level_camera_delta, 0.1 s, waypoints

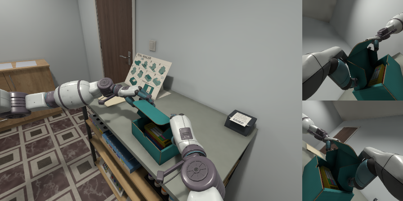R 116 366 441, 7 62 78, -13 -77 63, 20, tips 21 30 153, 22 88 155, 9 55 87. L 5 368 596, 76 62 -18, -55 77 33, 25, tips 21 -26 153, 22 -90 155, 9 -54 93. Base. Camera 509, 3 48 88, 100 -5 0

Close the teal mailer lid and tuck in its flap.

R495500494500498500499t500499500i500497499m500500501 L492498492500502500501t500500500i500500500m500500500 B500500500
